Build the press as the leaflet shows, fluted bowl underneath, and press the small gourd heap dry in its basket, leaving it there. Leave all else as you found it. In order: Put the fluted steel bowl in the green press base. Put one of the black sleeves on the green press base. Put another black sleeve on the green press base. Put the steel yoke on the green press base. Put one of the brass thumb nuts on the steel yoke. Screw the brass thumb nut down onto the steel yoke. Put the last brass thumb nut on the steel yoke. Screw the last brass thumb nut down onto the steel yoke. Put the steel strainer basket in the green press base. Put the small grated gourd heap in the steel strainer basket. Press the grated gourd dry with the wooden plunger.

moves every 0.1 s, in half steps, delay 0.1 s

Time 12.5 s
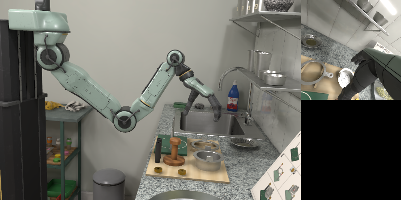C512 R558585579500600500592500461115t519487648i527625649m505626650r484626645e477596587

hold
R500498500
R500490500e500490500
R500478500e500478500
R500468500e498468499
R498460499e500460500
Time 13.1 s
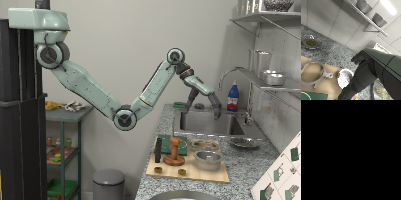C512 R558581579500600500592500461115t519487648i527625649m505626650r484626645e477592587

R498452499e503456499
R500450500e504454500
R500454500e503456499
R500458500e500458500
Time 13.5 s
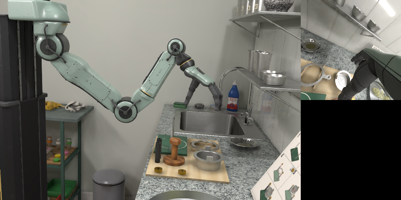C512 R558571579500600500592500461115t519487648i527625649m505626650r484626645e478582587

R500458500e500458500
R500458500e500458500
R500458500e500458500
R500458500e500458500
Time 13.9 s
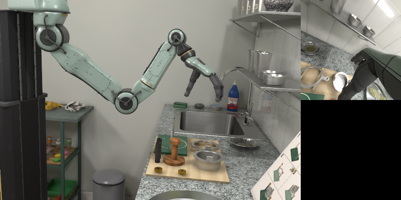C512 R558562579500600500592500461115t519487648i527625649m505626650r484626645e478572587

R500460500e500460500
R500460500e500460500
R500460500e500460500
R500462500e498462499
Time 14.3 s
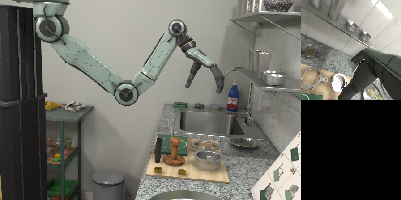C512 R558552579500600500592500461115t519487648i527625649m505626650r484626645e478563587

R500462500e498462499
R500460500e500460500
R500458500e500460500
R500460500e500460500
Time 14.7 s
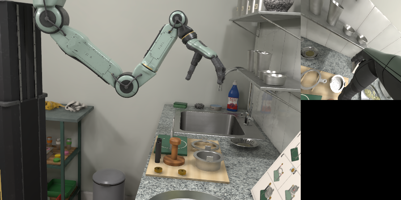C512 R558544579500600500592500461115t519487648i527625649m505626650r484626645e478555587

R500462500e500460500
R498462499e500462500
R498464499e498464499
R500472500e494468499
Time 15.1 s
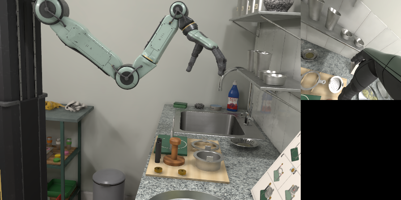C512 R558535579500600500592500461115t519487648i527625649m505626650r484626645e478546587

R500484500e494478499
R500494500
hold
hold
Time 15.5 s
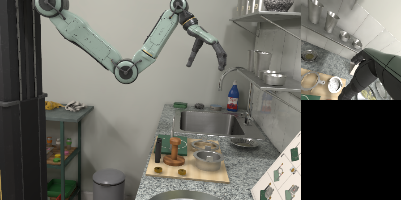C512 R558532579500600500592500461115t519487648i527625649m505626650r484626645e477543587

hold
hold
hold
B500500504
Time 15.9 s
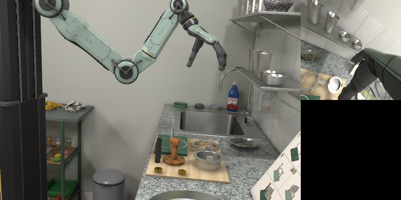C512 R558532579500600500592500461115t519487648i527625649m505626650r484626645e477543587

B500500511
B500500519
B500500526
R500500504 B500500532
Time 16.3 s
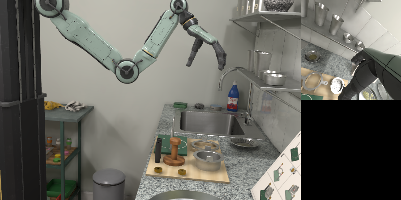C512 R559532588500600500594500466115t519487648i527625649m505626650r484626645e478543592

B500500538
B500500543
B500500549
R499498502 B500500554
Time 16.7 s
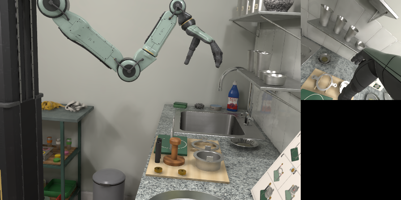C512 R558532612500600500598500478115t519487648i527625649m505626650r484626645e477543605

B500500558
B500500560
B500500563
B500500566
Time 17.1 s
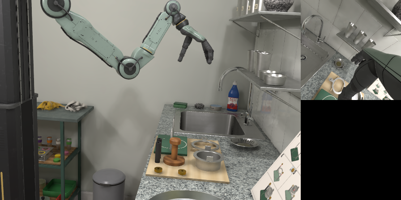C512 R552532645500600500600500497115t519487648i527625649m505626650r484626645e474543623

B500500567
B500500567
R499500502 B500500566
B500500565
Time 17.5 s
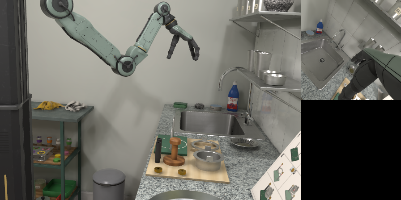C512 R538532679500600500598500517115t519487648i527625649m505626650r484626645e466543642

B500500563
R499500497 B500500561
B500500558
B500500553
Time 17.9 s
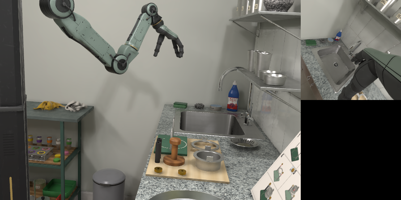C512 R517532710500600500593500538115t519487648i527625649m505626650r484626645e456543657

B500500548
B500500543
B500500538
B500500531
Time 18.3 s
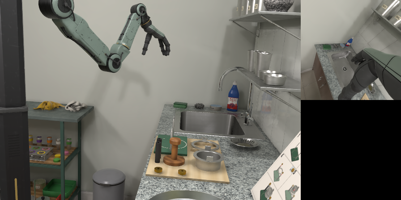C512 R503532725500600500588500548115t519487648i527625649m505626650r484626645e447543667

R504500497 B500500524
B500500517
R504498497 B500500511
B501500504
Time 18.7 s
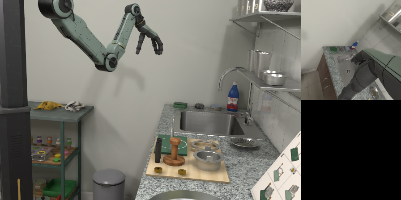C512 R496532732500600500585500553115t519487648i527625649m505626650r484626645e443543670

R501500498 B507500494
B518500483
B530499472
B541499463
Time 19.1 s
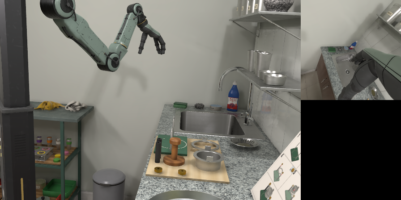C512 R507531730501600500587499549115t519487648i527625649m505626650r484626645e452544671

R514506503 B548498457
B553498453
B555497451
B554498452
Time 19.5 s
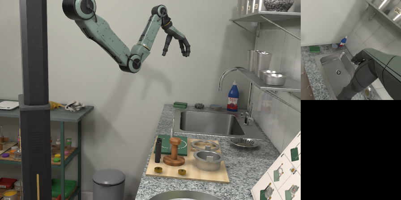C512 R546532722500600500593500536115t519487648i527625649m505626650r484626645e483543671

R500498496 B550498456
B544498462
R496498498 B535499468
B524499479
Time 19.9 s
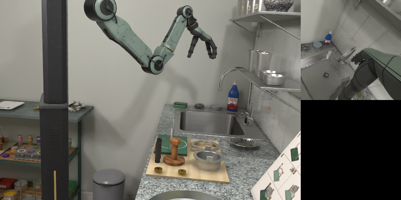C512 R579532710499600500597501525115t519487648i527625649m505626650r484626645e508543667

R488496501 B512499489
hold
hold
hold
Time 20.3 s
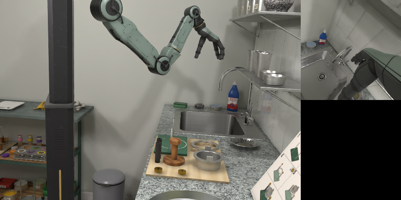C512 R582532708500600500597500523115t519487648i527625649m505626650r484626645e512543666

hold
hold
hold
R497498501
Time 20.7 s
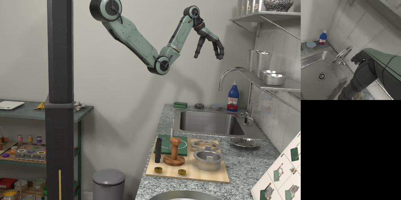C512 R582532708500600500597500523115t519487648i527625649m505626650r484626645e512544666

hold
hold
R503502499500498500500 B500500500
R506512492493492501500t500503501i500496501m500496500r500496500
